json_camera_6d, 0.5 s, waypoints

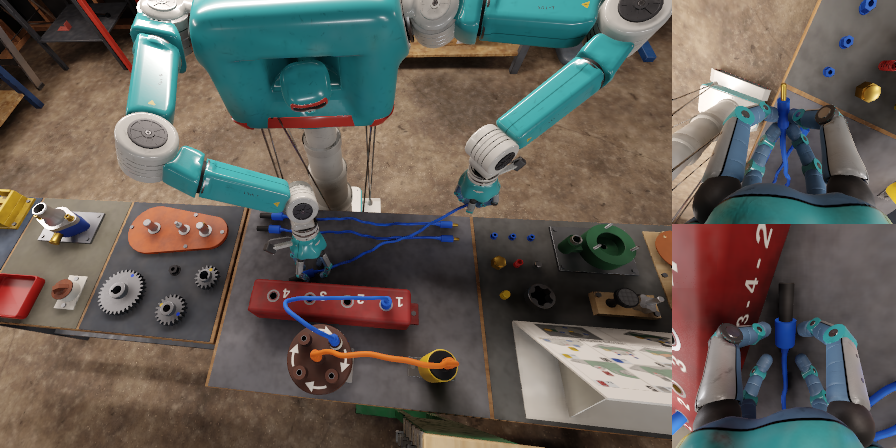R -59 116 806, 7 76 64, 48 -59 65, 43, tips 0 -28 123, 28 0 123, 0 28 123, -29 0 123. L 334 -52 780, 22 40 89, 88 31 -36, 11, tips 0 13 120, 14 0 121, 0 -12 121, -10 0 122. Base. Camera 1628, -8 -46 -89
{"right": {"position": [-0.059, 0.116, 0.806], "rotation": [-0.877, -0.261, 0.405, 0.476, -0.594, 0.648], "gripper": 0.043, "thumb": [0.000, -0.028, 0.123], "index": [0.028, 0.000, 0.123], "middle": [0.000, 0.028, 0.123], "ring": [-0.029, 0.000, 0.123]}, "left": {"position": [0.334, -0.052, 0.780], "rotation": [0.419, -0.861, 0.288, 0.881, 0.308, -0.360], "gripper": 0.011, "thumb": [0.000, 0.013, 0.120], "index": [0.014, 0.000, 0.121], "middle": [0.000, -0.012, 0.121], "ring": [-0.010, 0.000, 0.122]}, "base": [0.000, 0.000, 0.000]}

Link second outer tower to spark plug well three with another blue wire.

{"right": {"position": [-0.058, 0.120, 0.811], "rotation": [-0.877, -0.259, 0.405, 0.476, -0.594, 0.649], "gripper": 0.023, "thumb": [0.000, -0.017, 0.123], "index": [0.019, 0.000, 0.123], "middle": [0.000, 0.018, 0.123], "ring": [-0.019, 0.000, 0.123]}, "left": {"position": [0.334, -0.052, 0.780], "rotation": [0.419, -0.861, 0.289, 0.881, 0.308, -0.360], "gripper": 0.000, "thumb": [0.000, -0.002, 0.110], "index": [-0.011, 0.000, 0.104], "middle": [0.000, 0.016, 0.101], "ring": [0.019, 0.000, 0.100]}, "base": [0.000, 0.000, 0.000]}
